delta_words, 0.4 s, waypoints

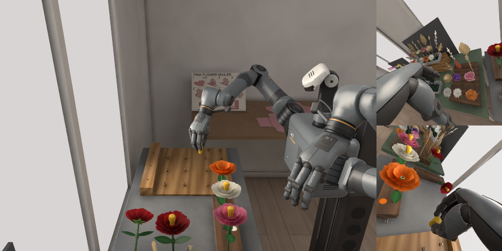R 50 651 1193, -1 100 1, -56 0 -83, 14, tips 17 31 123, 25 62 124, 6 61 125, -13 42 57. L 274 438 599, 0 100 0, 80 1 60, 96, tips 17 13 122, 29 -106 123, 6 -107 125, -18 -107 121. Base. Camera 910, 0 42 91, 100 1 0

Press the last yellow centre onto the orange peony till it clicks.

R right 49 up 42 near 120 ccw 18 close 13t501510498i500496499m500495498r500500500 L right 0 B500500500
